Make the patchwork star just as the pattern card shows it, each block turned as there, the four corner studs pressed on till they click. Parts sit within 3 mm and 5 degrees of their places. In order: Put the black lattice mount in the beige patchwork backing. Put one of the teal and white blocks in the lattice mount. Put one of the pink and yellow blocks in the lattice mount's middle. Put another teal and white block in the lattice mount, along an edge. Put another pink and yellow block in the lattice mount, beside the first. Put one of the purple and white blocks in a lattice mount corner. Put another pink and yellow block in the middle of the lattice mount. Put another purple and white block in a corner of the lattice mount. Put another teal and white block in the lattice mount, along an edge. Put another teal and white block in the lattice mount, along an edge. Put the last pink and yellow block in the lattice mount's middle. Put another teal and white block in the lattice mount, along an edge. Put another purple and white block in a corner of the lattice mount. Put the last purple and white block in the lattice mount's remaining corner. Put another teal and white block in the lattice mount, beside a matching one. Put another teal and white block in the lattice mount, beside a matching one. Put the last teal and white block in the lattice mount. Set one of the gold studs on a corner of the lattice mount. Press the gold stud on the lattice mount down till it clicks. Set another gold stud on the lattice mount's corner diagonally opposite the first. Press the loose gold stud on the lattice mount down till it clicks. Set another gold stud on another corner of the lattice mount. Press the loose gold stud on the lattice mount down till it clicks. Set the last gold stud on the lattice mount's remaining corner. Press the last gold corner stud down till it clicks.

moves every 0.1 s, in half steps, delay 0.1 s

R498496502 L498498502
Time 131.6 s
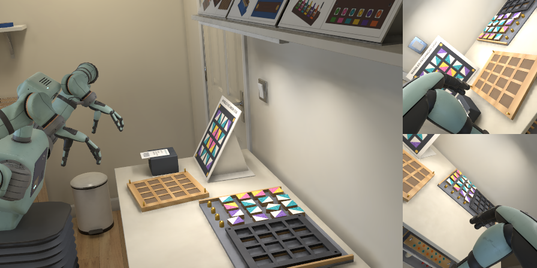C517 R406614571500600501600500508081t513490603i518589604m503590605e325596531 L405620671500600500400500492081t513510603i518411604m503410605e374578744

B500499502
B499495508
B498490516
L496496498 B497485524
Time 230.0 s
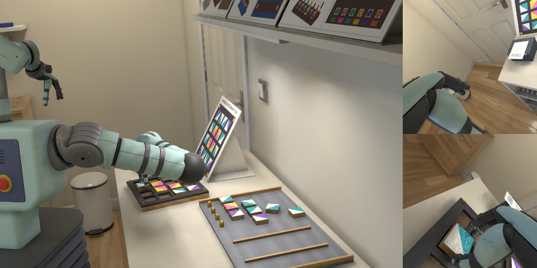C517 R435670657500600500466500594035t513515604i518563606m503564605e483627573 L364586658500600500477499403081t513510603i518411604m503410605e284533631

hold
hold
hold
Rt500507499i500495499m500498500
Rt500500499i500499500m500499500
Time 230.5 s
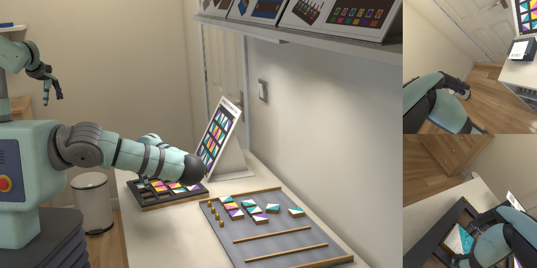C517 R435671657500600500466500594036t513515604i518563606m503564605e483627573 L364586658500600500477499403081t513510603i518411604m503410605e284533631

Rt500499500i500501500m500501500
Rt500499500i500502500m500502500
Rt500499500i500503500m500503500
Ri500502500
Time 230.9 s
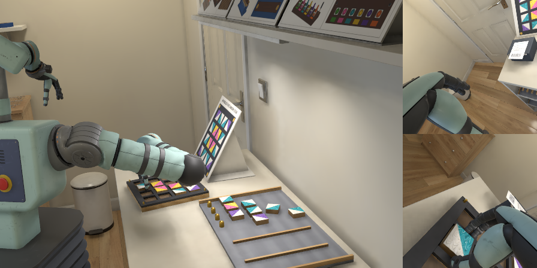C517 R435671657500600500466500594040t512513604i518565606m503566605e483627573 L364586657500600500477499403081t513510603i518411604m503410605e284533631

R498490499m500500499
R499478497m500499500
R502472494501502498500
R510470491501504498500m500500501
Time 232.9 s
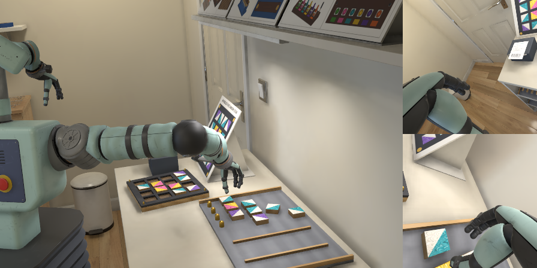C517 R520662613499600500569500572041t512512604i518566606m503566606e487590529 L364585657500600500477500403081t513510603i518411604m503410605e284533631

R607508439499544497500
R607508438499542497500
R609510439498542499500
R609512439498542499500
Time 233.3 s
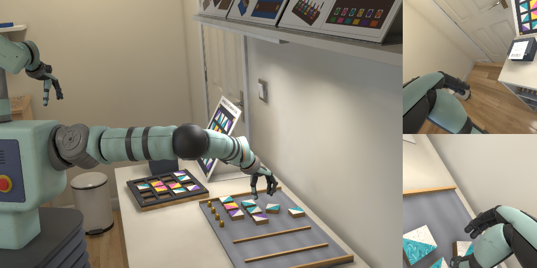C517 R545665600499600500589501546041t512512604i518566606m503566606e487592531 L364586657500600500477500403081t513510603i518411604m503410605e284533631

R599510444499540497500
R572508457499530497500
R545506472501520498500
R519502484
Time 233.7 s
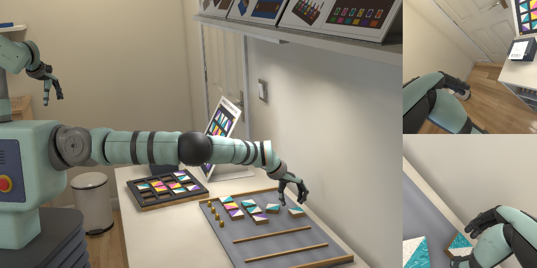C517 R562667591499600500597501525041t512512604i518566606m503566606e489599535 L364586657500600500477500403081t513510603i518411604m503410605e284533631

hold
hold
hold
R498498499
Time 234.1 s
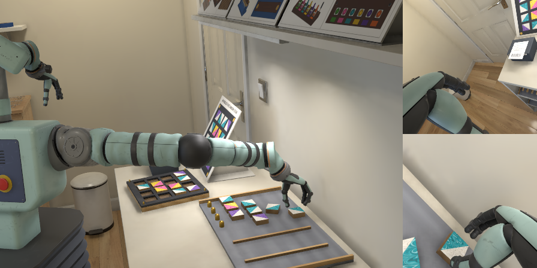C517 R562667590500600500597500524041t512512604i518566606m503566606e489600535 L364586657500600500477500403081t513510603i518411604m503410605e284533631

Ri500501500m500501500
R499506497t500498501i500502500m500502500
R500516496
R499520497t500499500
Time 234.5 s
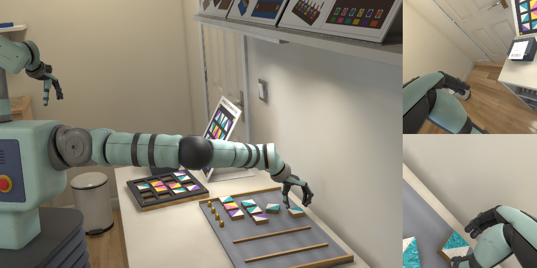C517 R563670590500600500597500524044t512511605i518568606m503568606e489602536 L364586657500600500477499403081t513510603i518411604m503410605e284533631

R497520497
R496512499
hold
hold
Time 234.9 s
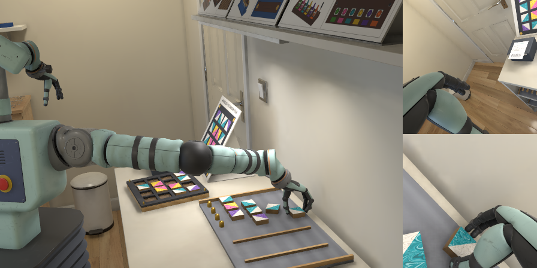C517 R563673590500600500597500524044t512511604i518568606m503568606e488605536 L364586657500600500477499403081t513510603i518411604m503410605e284533631

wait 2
Rt500504500i500496500m500496500
Rt500505500i500495500m500495500
Rt500505500i500495500m500495500
Rt500501500i500494500m500494500
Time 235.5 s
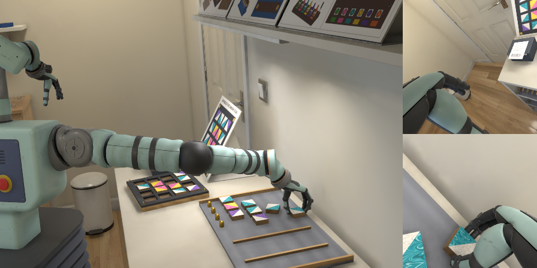C517 R563673590500600500597500524038t513514605i518564606m503564606e488605536 L364586657500600500477499403081t513510603i518411604m503410605e284533631

Rt500503499i500497499m500499499
Rt501509499i500495499m500498499
Rt501516497i500493498m500497498
hold
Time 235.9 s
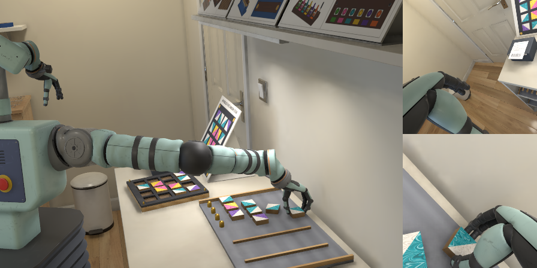C517 R563673590500600500597500524036t513515604i518563605m503563605e488605536 L364586657500600500477499403081t513510603i518411604m503410605e284533631

R498492499i499491498m501495499
R498480499
R493466502500498500500
R480462512500492500500
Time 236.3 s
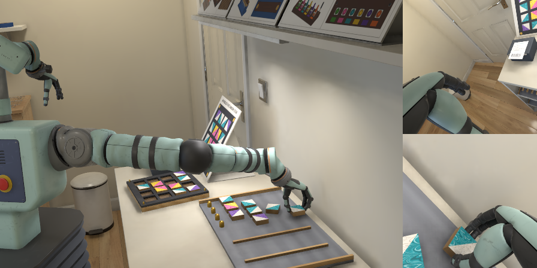C517 R562670590500600500597500524035t513515604i517563605m504563605e489602536 L364586657500600500477499403081t513510603i518411604m503410605e284533631

R461462528500482500500
R434466549500466500500
R412472567500456500500
R400478571500452500500
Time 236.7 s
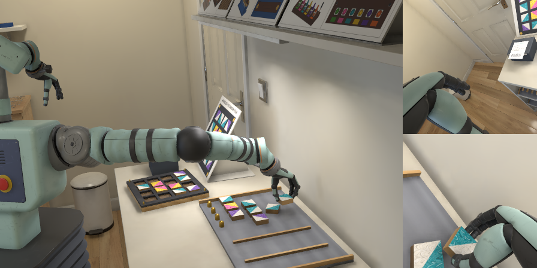C517 R550664601501600499589499546035t513515604i517563605m504563605e488593534 L364586657500600500477499403081t513510603i518411604m503410605e284533631

R394484569502450501500
R392490563501448503500
R391492561499448502500
R388492557499448502500
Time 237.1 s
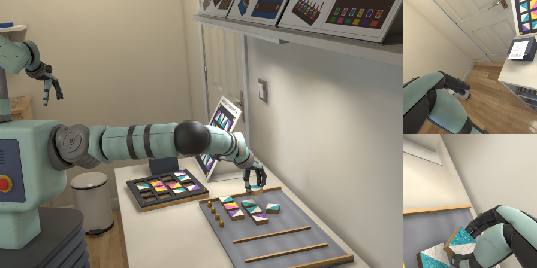C517 R527662616501600499565500576035t513515604i517563605m504563605e488590533 L364586657499600500477499403081t513510603i518411604m503410605e284533631

R384494552501446503500
R381496546501446503500
R380498544502448501500
R380500539502448501500
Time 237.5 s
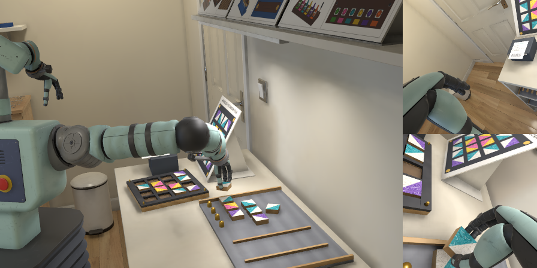C517 R501662627501600500530500595035t513515604i517563605m504563605e488589537 L364586657500600500477500403081t513510603i518411604m503410605e284533631

R380502533501448503500
R378506528501448503500
R377508525501448503500
R376508521499450502500
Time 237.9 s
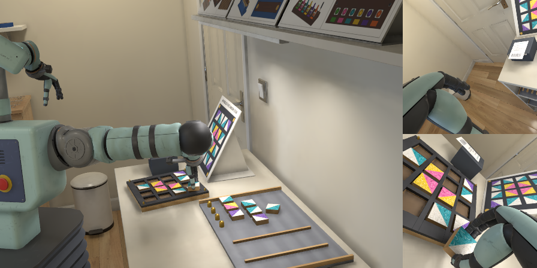C517 R475664634501600500492500600035t513515604i517563605m504563605e490596542 L364586657500600500477500403081t513510603i518411604m503410605e284533631

R385508516499454502500
R413504509502464501500
R445502504502478501500
R471500502
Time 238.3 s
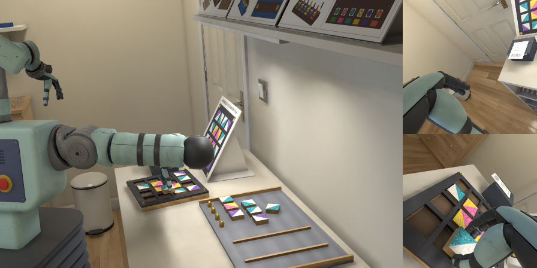C517 R457666636501600500466500594035t513515604i517563605m504563605e490606548 L364586658500600500477499403081t513510603i518411604m503410605e284533631

R491496501499496502500
R498496499
hold
R496500499
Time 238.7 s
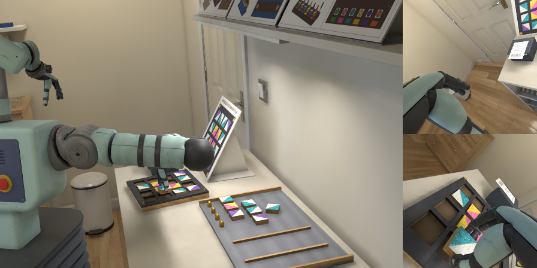C517 R456666636500600500464500593035t513515604i517563605m504563605e490606548 L364586657500600500477500403081t513510603i518411604m503410605e284533631

R496508499502500501500
R497514501
R497516501
R498514499
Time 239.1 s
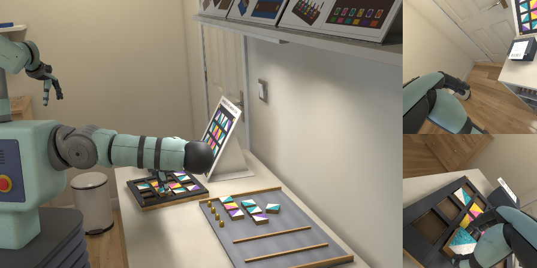C517 R455669637499600500464499593035t513515604i517563605m504563605e490609548 L364586657500600500477499403081t513510603i518411604m503410605e284533631

R498508499
R498504499
hold
hold
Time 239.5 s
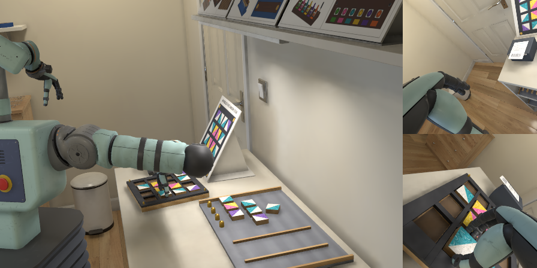C517 R456671637500600501464499593035t513515604i517563605m504563605e490611548 L364586657500600500477499403081t513510603i518411604m503410605e284533631

Rt501512498i500492499m499495499
Rt500506500i500496500m500498500
Rt500499500i500501500m501500500
Rt500499500m501501500
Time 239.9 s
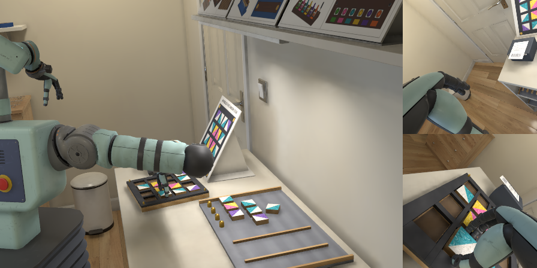C517 R456671637500600501464499593037t513514604i518563605m504564605e490611548 L364586657500600500477499403081t513510603i518411604m503410605e284533631

Rt500499500i500502500m500502500
Rt500499500
hold
R499488497
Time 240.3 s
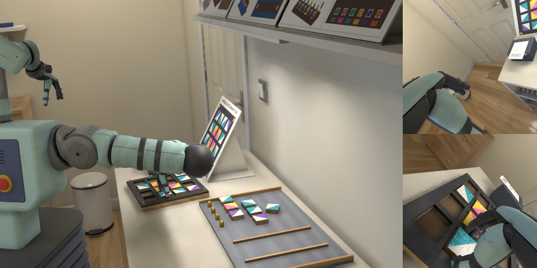C517 R456671637500600501464499593040t512513604i518565605m504565605e490611548 L364586657500600500477499403081t513510603i518411604m503410605e284533631

R499476497e500494500
R503470499498500499500m500501500e502488501
R509470499e503478503
R532468500501502498500i500501500
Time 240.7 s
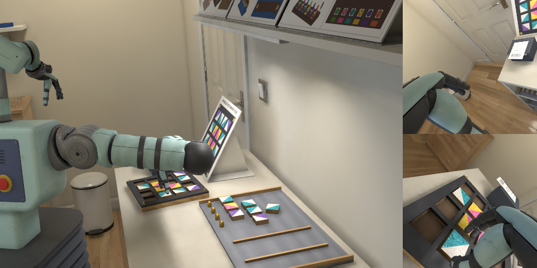C517 R457666637500600500464500593041t512512604i518565605m504566605e490607548 L364586657500600500477499403081t513510603i518411604m503410605e284533631

R565468497501504498500
R592476490500504500500
R609486480500506500500
R614494467500508500500e497482469
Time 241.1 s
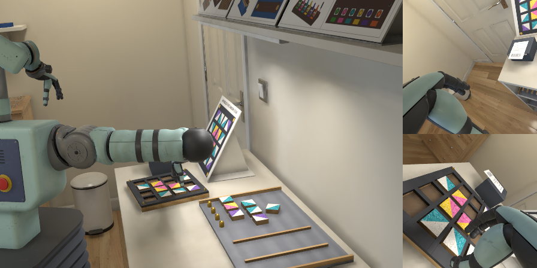C517 R476661635500600500468500595041t512512604i518566605m504566605e490597543 L364586657500600500477499403081t513510603i518411604m503410605e284533631

R612500453498506499500e495502462
R603508439499506497500
R595514427499506497500
R583516418498506499500
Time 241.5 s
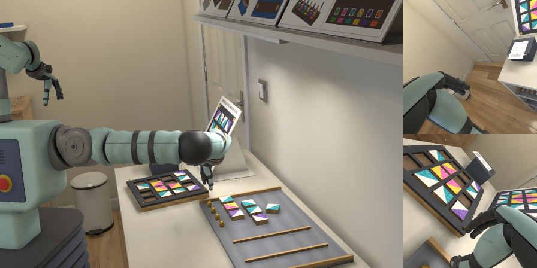C517 R500663622500600500472500596041t512512604i518566605m504566605e488599534 L364586657500600500477499403081t513510603i518411604m503410605e284533631

R569520415498506499500
R549518429
R529512451499504497500
R512506475
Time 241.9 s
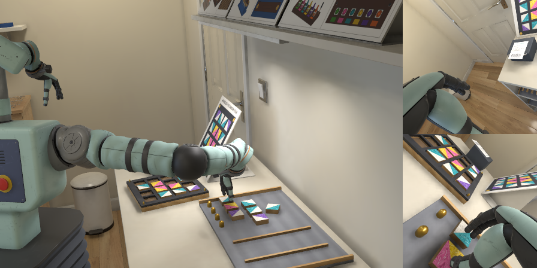C517 R512667608500600500476500597041t512512604i518566605m504566605e485604525 L364585657500600500477500403081t513510603i518411604m503410605e284533631

R502500490
hold
R496498499
hold
hold
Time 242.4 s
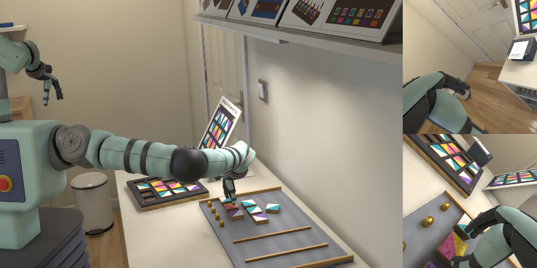C517 R512668607501600500476500597041t512512604i518566605m504566605e485605524 L364586658500600500477499403081t513510603i518411604m503410605e284533631

R497508497t500498500i500502500m500502500
R498520495501500503500
R497520497
R498516499
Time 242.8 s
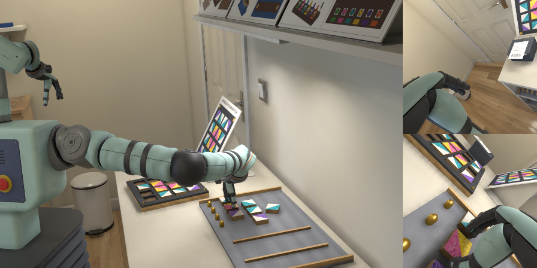C517 R512672606499600500476500597044t512511604i518568605m504568605e484608524 L364586657500600500477499403081t513510603i518411604m503410605e284533631

R498508499
R496500499
hold
hold
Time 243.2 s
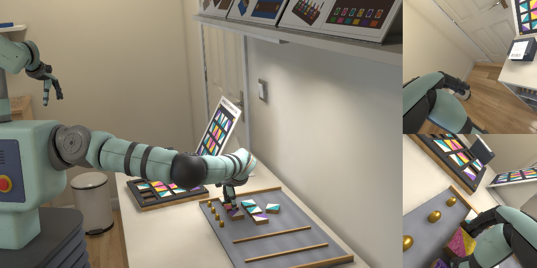C517 R512673606499600500476499597044t512511604i518568605m504567605e484609525 L364586657500600500477500403081t513510603i518411604m503410605e284533631

hold
Rt500506500i500495500m500495500
hold
Ri500495500m500495500
Rt501500500i500499500m500499500
Rt501505499i500497499m500499499
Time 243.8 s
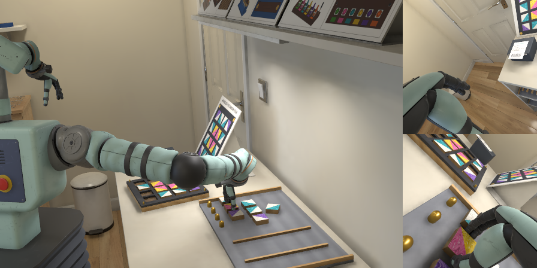C517 R512673606499600500476500597038t513514605i518564606m504564605e484609525 L364586658500600500477499403081t513510603i518411604m503410605e284533631

Rt501511498i500494499m500497499
Rt501515498i500492499m500496499
Ri500492499
R498490499t500513498i500490499m500494499
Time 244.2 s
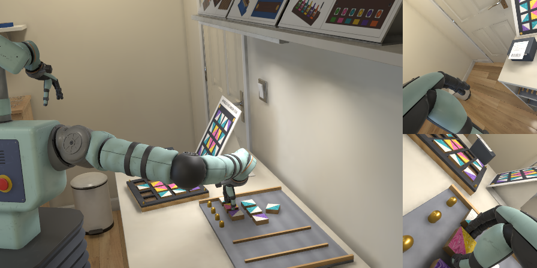C517 R512673606499600500476500597036t513516604i518564605m504564605e484609525 L364586657500600500477499403081t513510603i518411604m503410605e284533631

R498476499
R493466502i499490498
R485462511499498497500
R470464529
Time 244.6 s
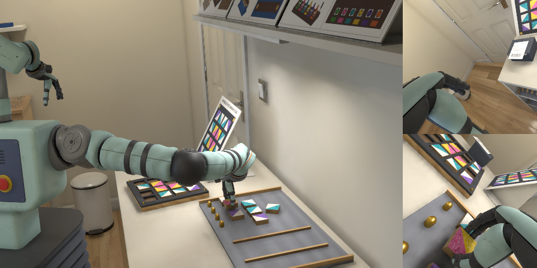C517 R511667608500600500475500597035t513515605i518563605m503563605e485604524 L364586657500600500477499403081t513510603i518411604m503410605e284533631

R451466550500498500500e513464528
R435472567500496500500e518462543
R427480579500496500500e519470557
R423486584502494501500e518482565
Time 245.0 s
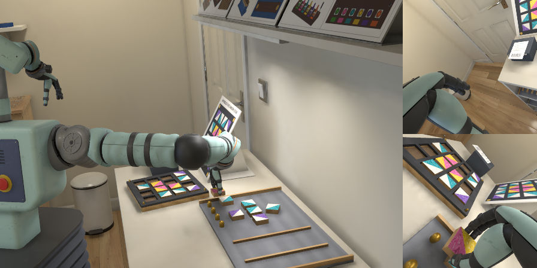C517 R498662622501600499473501596035t513515605i517563605m503563605e488596534 L364586658499600500477499403081t513510603i518411604m503410605e284533631

R420488585e515502568 Le504502501
R420494585502496501500
R420496585502494501500
R419500587502494501500
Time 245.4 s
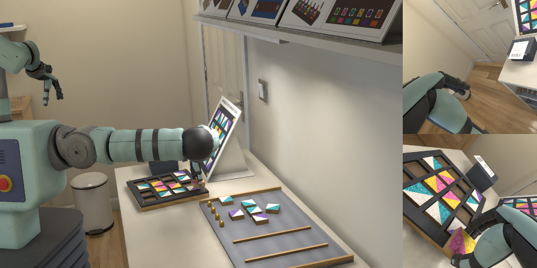C517 R481662641500600499469501595035t513515605i517563605m503563605e491601549 L364586658500600500477500403081t513510603i518411604m503410605e284533631

R419506587502494501500
R420508585502494501500
R425510578
R436510565503496499500
